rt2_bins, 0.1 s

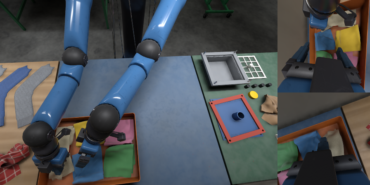R 834 -276 105, 56 -3 -83, -6 -100 0, 0. L 756 -158 183, 37 -43 -82, -89 7 -44, 94. Base. Camera 738 10 704, -39 5 -92, 0 100 6

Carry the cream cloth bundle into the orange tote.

0 126 127 129 127 134 130 203 128 128 128 128 128 128 0 128 128 128
